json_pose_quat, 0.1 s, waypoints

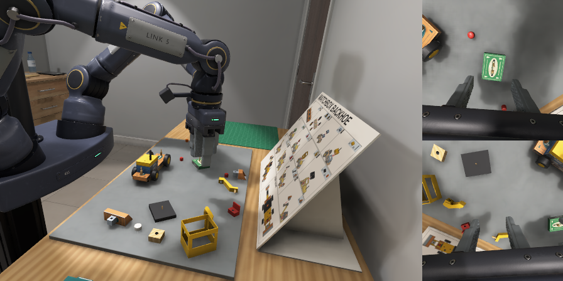R 568 -91 127, -1 0 -100, -57 82 1, 42. L 533 86 65, 0 0 -100, 74 67 0, 61. Base. Camera 686 -623 369, -17 92 -35, 98 21 7
{"right": {"position": [0.568, -0.091, 0.127], "rotation": [0.006, 0.297, -0.955, -0.003], "gripper": 0.042}, "left": {"position": [0.533, 0.086, 0.065], "rotation": [0.001, 0.407, 0.913, -0.001], "gripper": 0.061}, "base": [0.000, 0.000, 0.000]}

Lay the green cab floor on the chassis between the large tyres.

{"right": {"position": [0.614, -0.108, 0.119], "rotation": [0.001, 0.384, -0.923, 0.001]}, "left": {"position": [0.533, 0.087, 0.065], "rotation": [0.002, 0.413, 0.911, 0.000]}, "base": [0.000, -0.001, 0.000]}
